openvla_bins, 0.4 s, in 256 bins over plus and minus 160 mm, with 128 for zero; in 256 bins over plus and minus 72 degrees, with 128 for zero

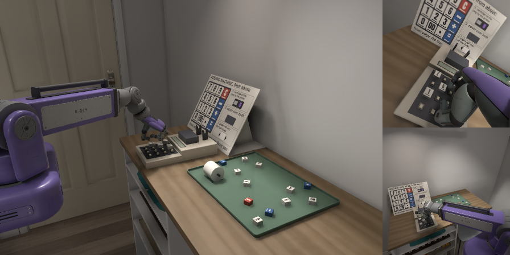R -155 58 1275, -14 90 42, 95 1 30, 15, tips 17 24 104, 17 72 106, 7 36 87, -9 31 78, -18 32 70. Base. Camera 558, -4 -94 -34

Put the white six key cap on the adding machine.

195 146 72 125 158 135 41 128 128 128 128 127 127 128 128 128 128 128 128 128 128 128 128 128 128
